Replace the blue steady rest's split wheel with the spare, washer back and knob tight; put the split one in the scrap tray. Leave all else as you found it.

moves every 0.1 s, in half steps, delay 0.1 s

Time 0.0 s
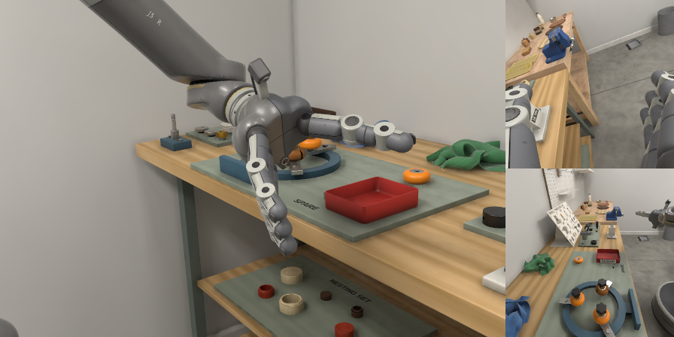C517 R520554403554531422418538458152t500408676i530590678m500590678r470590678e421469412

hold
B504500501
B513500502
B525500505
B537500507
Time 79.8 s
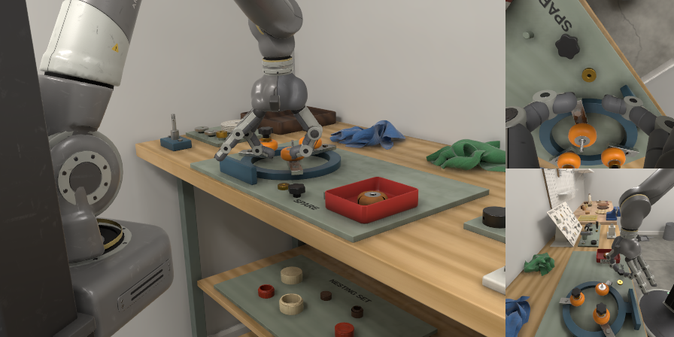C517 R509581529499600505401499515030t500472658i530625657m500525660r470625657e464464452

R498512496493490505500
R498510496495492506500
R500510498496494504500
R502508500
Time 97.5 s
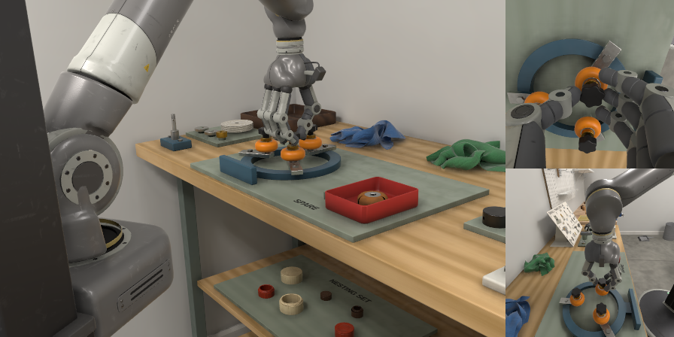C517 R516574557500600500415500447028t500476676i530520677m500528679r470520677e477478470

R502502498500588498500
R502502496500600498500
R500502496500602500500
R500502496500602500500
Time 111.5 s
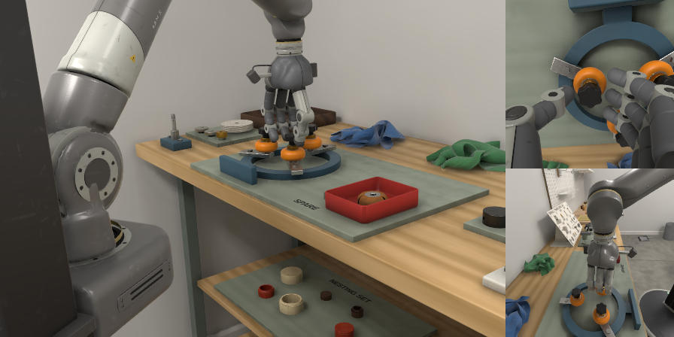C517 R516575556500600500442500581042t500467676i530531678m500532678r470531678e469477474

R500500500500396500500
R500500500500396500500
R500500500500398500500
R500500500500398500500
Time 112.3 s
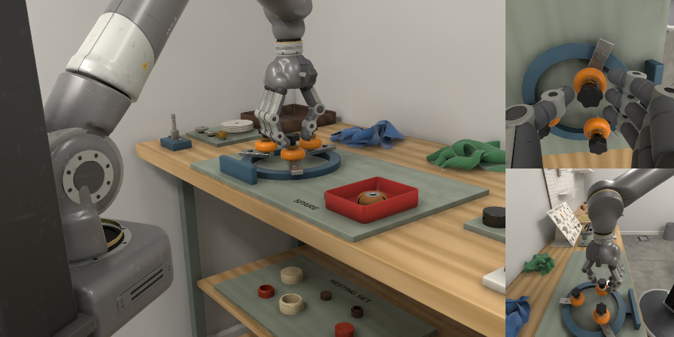C517 R516575556500600500410500456042t500467676i530531678m500532678r470531678e476478470

R504500502500480500500t500504500i500496500m500495500
Rt500504500i500496500m500495500r500495500
Rt500504500i500497500m500500499r500495500
Rt500504500m500500499
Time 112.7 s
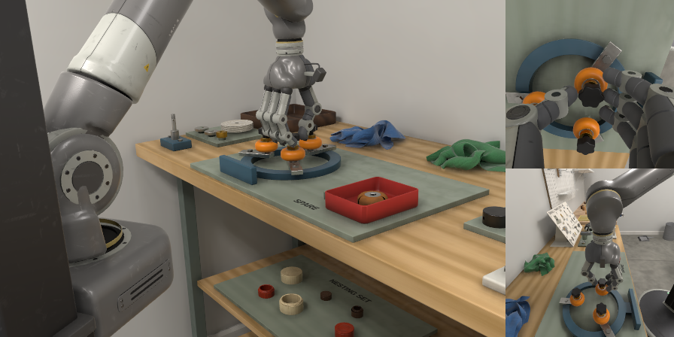C517 R516575556500600500418500443033t500472676i530524678m500528678r470524678e477478470

Rt500501500i500501500m500498500r500501500
R500500500500508500500t500502499i500501500m500496500r500500499
R500500500500536500500t500505498i500499499m500494499r500499499
R500500498500568500500r500498499
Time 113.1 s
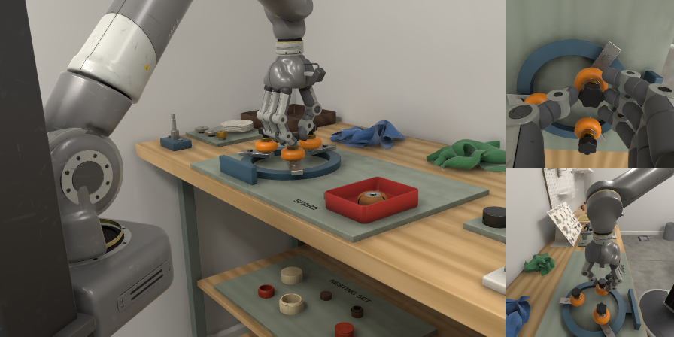C517 R516575556500600500412500453031t500474675i530524678m500528678r470523677e477478470

R500500498500588500500t500506499i500497500m500494499r500497500
R500500498500598500500t500505499i500498500
R500500498500602500500m500493499
R498500498500602500500t500506499i500498500r500498500
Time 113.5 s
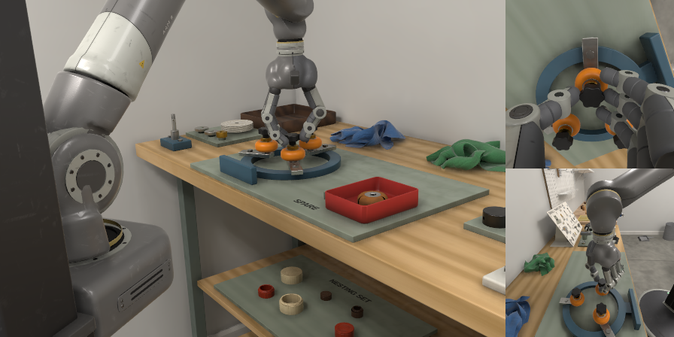C517 R517575556500600500401500513030t500475675i530521677m500528678r470521677e474477471

R498500498500602500500m500492499
R498500498500602500500m500492498
R498500500500602500500t500506498i500498500m500491498r500499500
R498500500500602500500
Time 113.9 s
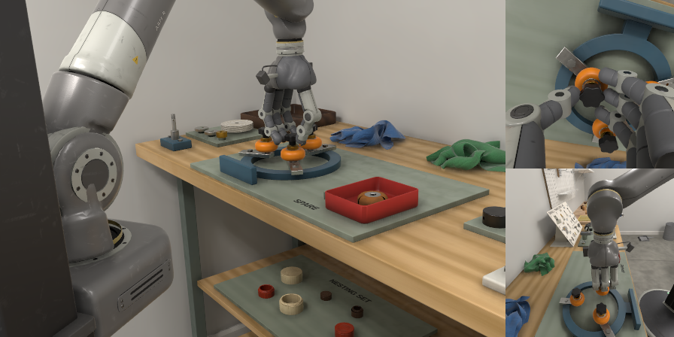C517 R516575555500600500447500585029t500475676i530520677m500528679r470519677e469476474

R498500500500602500500
R498500500500602500500
R498500500500602500500
R498500500500602500500
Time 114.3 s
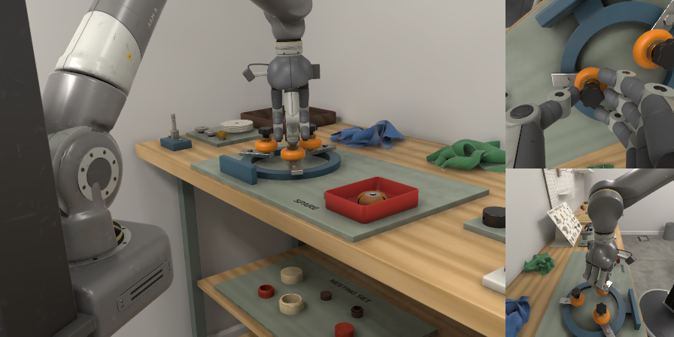C517 R516575555500600500522500598029t500475675i530518677m500528679r470519677e464476476

R498500502500602500500t500505499i500501500
R498500502500604500500
R498500502500606500500m500492498
R500502502500608500500
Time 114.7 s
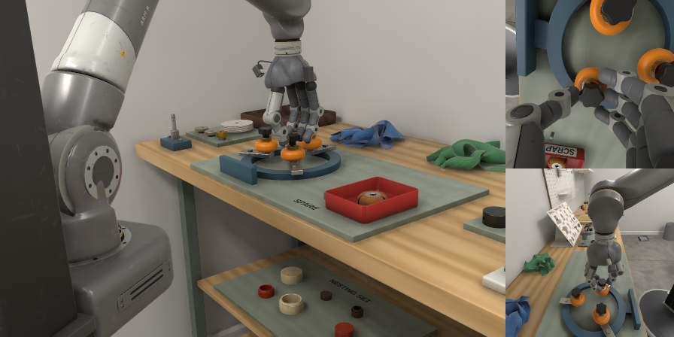C517 R515575556500600500585500553029t500475676i530519677m500528679r470519677e460476479

R500502502500608500500r500501500
R500500502500608500500t500504499
R500500502500606500500
R500502502500606500500
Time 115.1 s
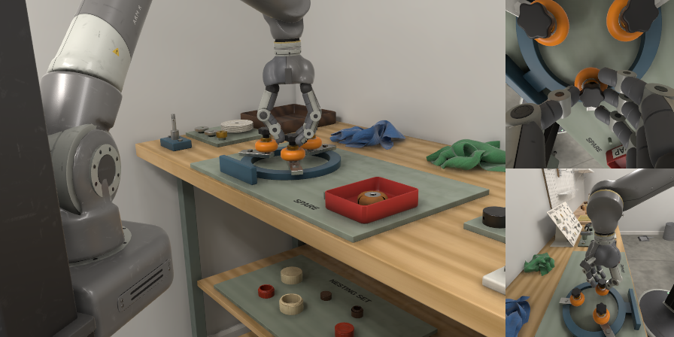C517 R515575556500600500597500474030t500475676i530519677m500528679r470519677e455478483

R502502500500606500500
R502500500500608500500
R502500500500608500500
R502502500500608500500
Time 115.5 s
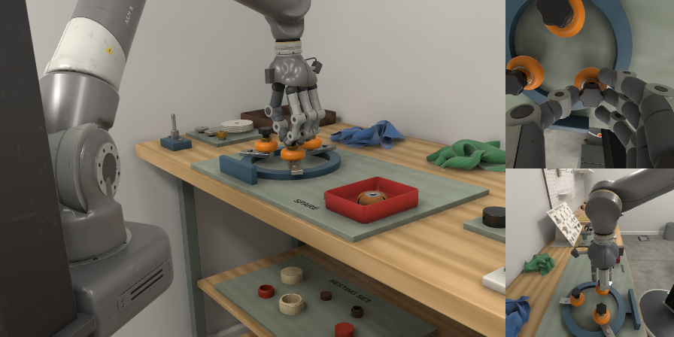C517 R516575556500600500547500412030t500475676i530519677m500528679r470519677e450480487

R502502500500610500500
R502502500500612500500
R502500500500612500500
R502500500500612500500
